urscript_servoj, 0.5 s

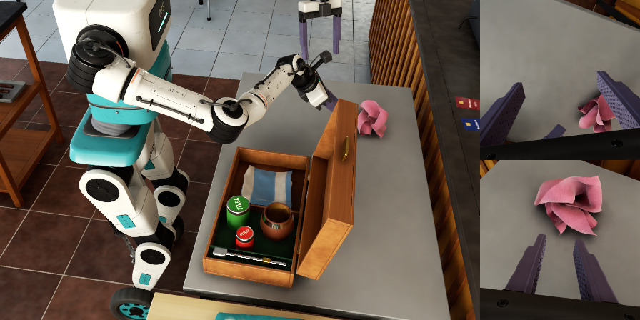R joints 66 4 -82 71 34 -55 59, 636 104 84, 62 32 -72, 34 -93 -12, 39. L joints 65 45 -49 73 -101 94 135, 576 305 152, 12 -27 -96, 91 41 0, 100. Torso joints 387. Base. Camera 451 -1074 973, -7 72 -69, 99 10 0
servoj([1.1596, 0.0664, -1.4275, 1.2312, 0.6001, -0.9677, 1.0284]) # right
rq_move(178) # right
servoj([1.1344, 0.7887, -0.8550, 1.2804, -1.7675, 1.6344, 2.3532]) # left
rq_move(55) # left
set_torso([0.387])
set_base([0.000, 0.000, 0.0000])

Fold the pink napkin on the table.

servoj([1.0526, -0.0987, -1.4335, 0.8458, 0.3910, -0.6561, 1.1130]) # right
rq_move(192) # right
set_base([0.000, 0.000, -0.0002])
